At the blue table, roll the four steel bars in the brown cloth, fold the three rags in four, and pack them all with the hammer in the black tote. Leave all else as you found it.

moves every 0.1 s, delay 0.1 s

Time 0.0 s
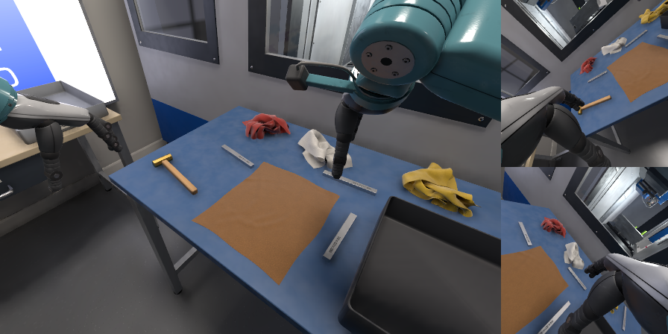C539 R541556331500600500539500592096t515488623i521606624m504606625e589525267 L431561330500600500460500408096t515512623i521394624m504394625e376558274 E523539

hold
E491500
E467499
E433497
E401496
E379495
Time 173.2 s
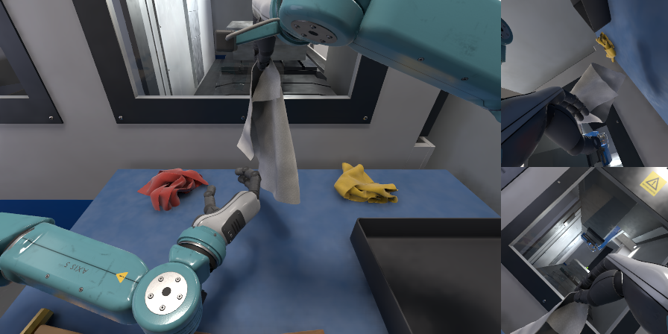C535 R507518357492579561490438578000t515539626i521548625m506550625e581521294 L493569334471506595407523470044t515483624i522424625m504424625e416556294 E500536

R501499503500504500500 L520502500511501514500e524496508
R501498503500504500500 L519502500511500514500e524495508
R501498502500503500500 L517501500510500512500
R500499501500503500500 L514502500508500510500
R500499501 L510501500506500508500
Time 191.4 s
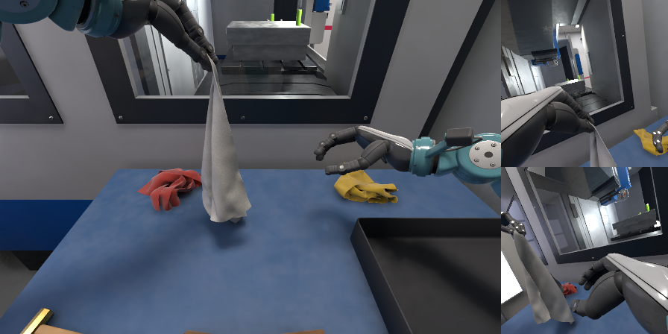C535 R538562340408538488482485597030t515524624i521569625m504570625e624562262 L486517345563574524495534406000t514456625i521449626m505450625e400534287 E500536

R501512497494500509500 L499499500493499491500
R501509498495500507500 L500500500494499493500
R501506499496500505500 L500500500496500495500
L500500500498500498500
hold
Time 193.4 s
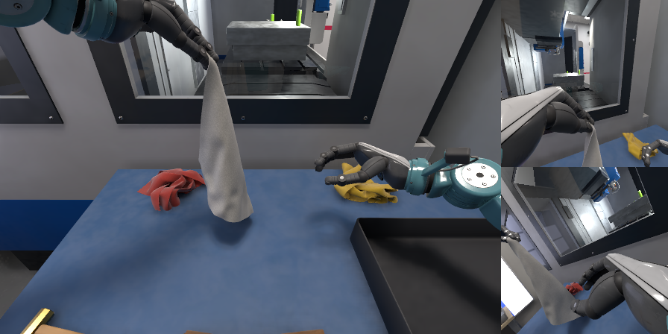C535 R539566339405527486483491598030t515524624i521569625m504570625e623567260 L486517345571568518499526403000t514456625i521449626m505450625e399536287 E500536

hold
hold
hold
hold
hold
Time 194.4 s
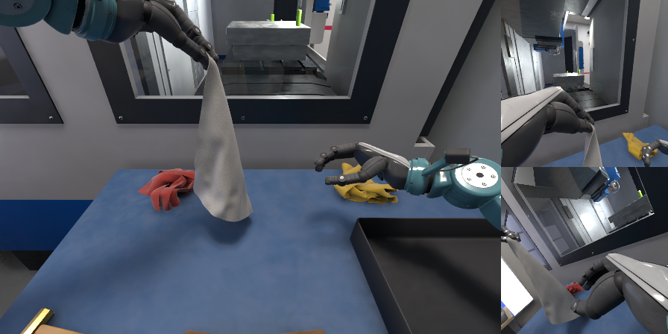C535 R539566339405527486483491598030t515524624i521569625m504570625e623567260 L486517345571568518499526403000t514456625i521449626m505450625e399536287 E500536

hold
hold
hold
hold
hold
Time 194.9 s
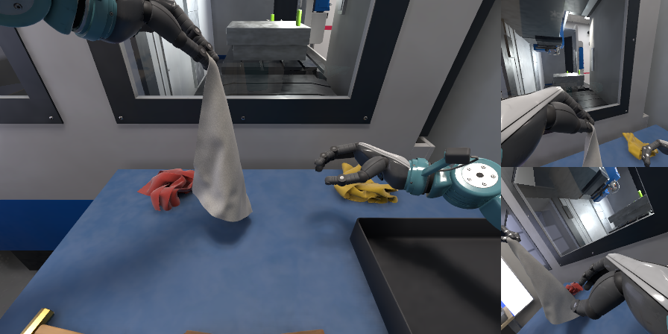C535 R539566339405527486483491598030t515524624i521569625m504570625e623567260 L486517345571568518499526403000t514456625i521449626m505450625e399536287 E500536

hold
L500500500500498499500
L501499500500496499500
L501500500500493500500
L502499499500491500500
L503499499500489500500
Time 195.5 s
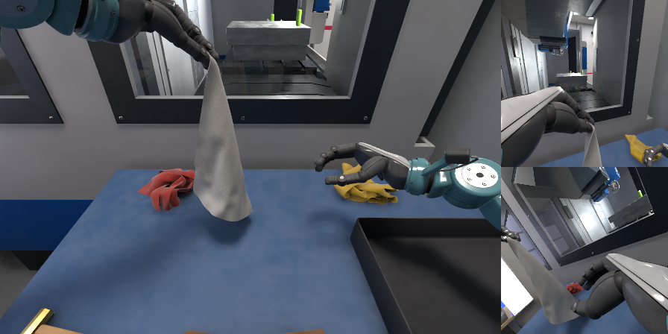C535 R539566339405527486483491598030t515524624i521569625m504570625e623567260 L486517345570568523506526404000t513456625i521449626m505450625e400535287 E500536

L504499500500487500500e506490503
L504499500500486500500
L504499500500486500500
L504498500500486500500
L504498500500486500500
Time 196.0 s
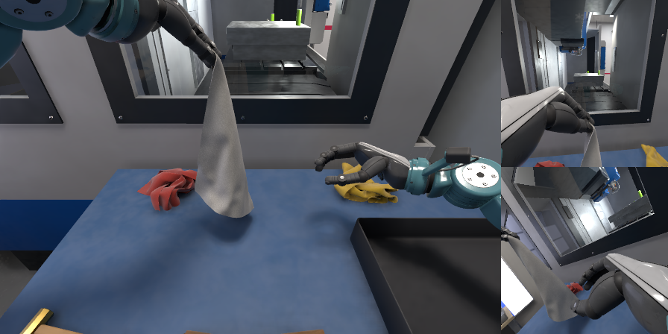C535 R539566339405527486483491598030t515524624i521569625m504570625e623567260 L488516346562568539529526408000t514456625i521449626m505450625e406529290 E500536

L504499500500486500500
L504499500500486500500
L504499500500486500500
L505499500500486500500
L504499500500486500500
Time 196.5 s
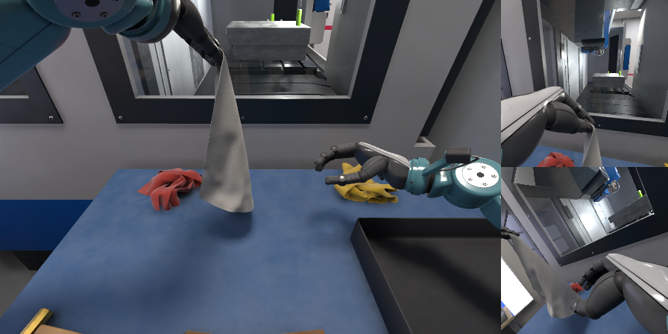C535 R539566339405527486483491598030t515524624i521569625m504570625e623567260 L489515346551568554551526418000t514456625i521449626m505450625e415524293 E500536

L504499501500486501500e521485503
L505499501500486500500e520485502
L505499500500486500500e522484501
L504499500499486500500e520481499
L504498500500486500500e520478496
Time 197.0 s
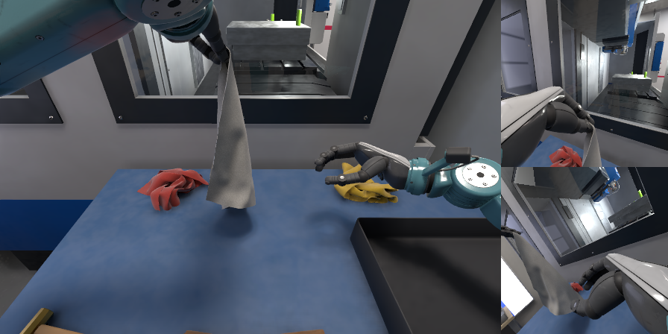C535 R539566340405527486483491598030t515524624i521569625m504570625e623567260 L491515347535568564570526434000t514456625i521449626m505451624e426516294 E500536

L504499501500486500500e522480496
L505499501500486500500e523481495
L505499501500486500500e522482494
L505498500500487500500e524482493
R500500499 L504499501500488500500e522483492
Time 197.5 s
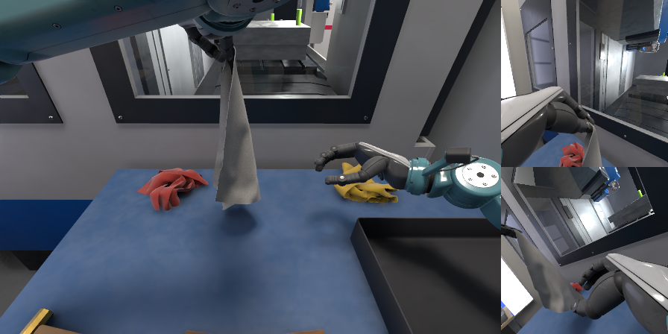C535 R539566339405527486483491598030t515524624i521569625m504570625e623567260 L493514348518568571585526454000t514456625i521449626m505451624e438506291 E500536

L503500501500490500500e518485492
L502499501500493500500e514488493
L501499500500495500500
L501499500500497500500
L501500500
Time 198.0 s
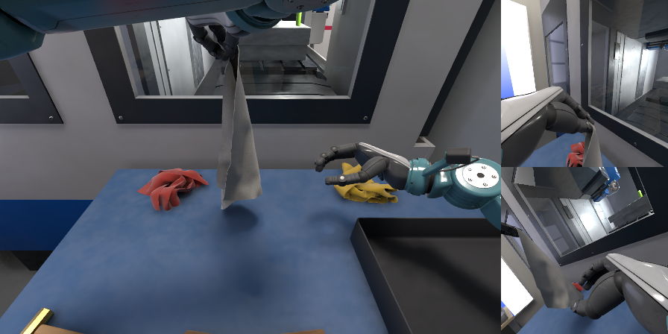C535 R539566339405527486483491598030t515524624i521569625m504570625e623567260 L493514348508568573591526467000t514456625i521449626m505451624e444501288 E500536

hold
hold
hold
hold
hold
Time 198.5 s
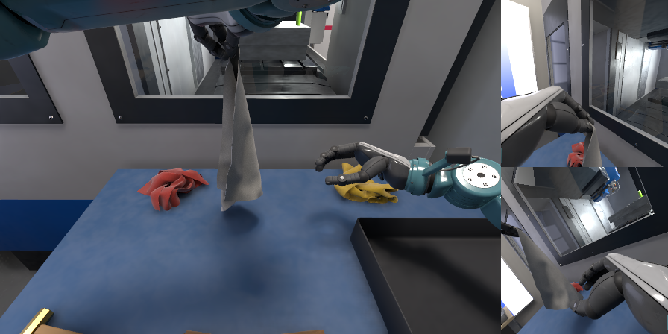C535 R539566339405527486483491598030t515524624i521569625m504570625e623567260 L494514348507568573591526467000t514456625i521449626m505451624e445501288 E500536

hold
hold
hold
hold
hold
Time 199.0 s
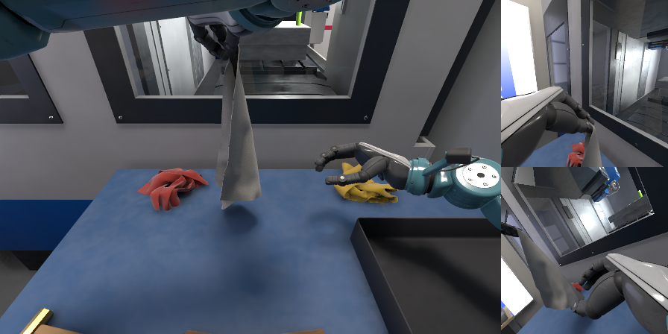C535 R539566339405527486483491598030t515524624i521569625m504570625e623567260 L494514348507568573591526467000t514456625i521449626m505451624e444501288 E500536

hold
hold
hold
hold
hold
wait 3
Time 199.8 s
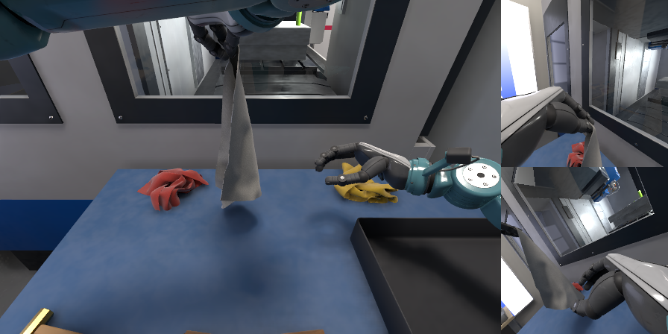C535 R539566339405527486483491598030t515524624i521569625m504570625e623567260 L494514348507568573591526467000t514456625i521449626m505451624e444501288 E500536

hold
hold
hold
hold
hold
